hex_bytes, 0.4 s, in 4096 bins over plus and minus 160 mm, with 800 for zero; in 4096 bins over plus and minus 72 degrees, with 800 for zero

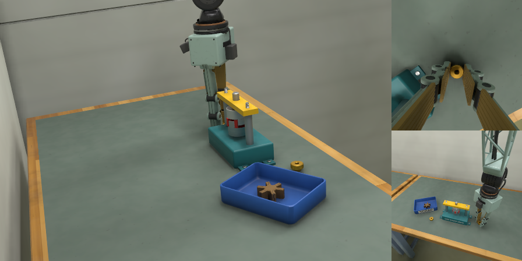R 16 481 1353, 0 100 0, 41 0 91, 27. Camera 510, -3 35 94, 100 10 0

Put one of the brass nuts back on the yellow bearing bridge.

7F97F66117FF7FE7A3E63
